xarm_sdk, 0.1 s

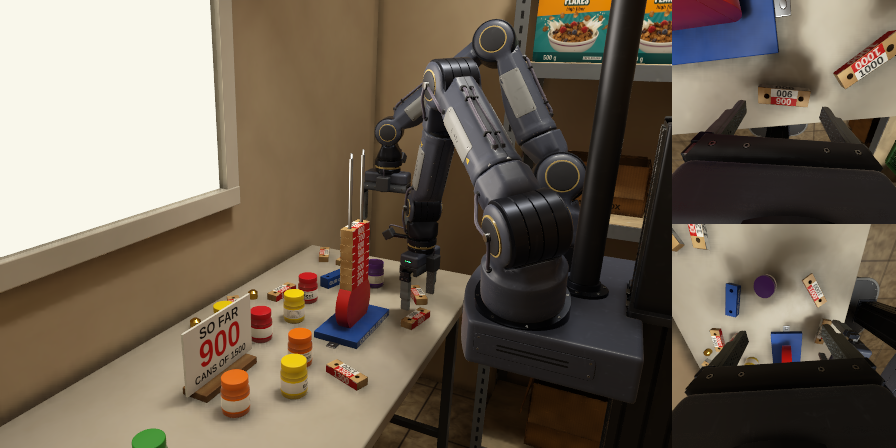R 462 -198 222, 0 0 -100, -100 -8 0, 107. L 327 -94 68, 0 0 -100, -19 -98 0, 107. Base. Camera -49 1068 626, 44 -85 -30, -89 -46 1
right.set_servo_cartesian([461.6, -198.2, 221.9, 180.0, 0.2, -85.7])
right.set_gripper_position(828)
left.set_servo_cartesian([327.1, -94.0, 68.5, 180.0, 0.2, -10.8])
left.set_gripper_position(827)
base.move(0.0, 0.0, 0.0)

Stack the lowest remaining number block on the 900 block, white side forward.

right.set_servo_cartesian([461.7, -198.2, 221.8, 179.9, 0.2, -85.7])
left.set_servo_cartesian([329.0, -93.8, 44.8, 180.0, 0.2, -10.8])
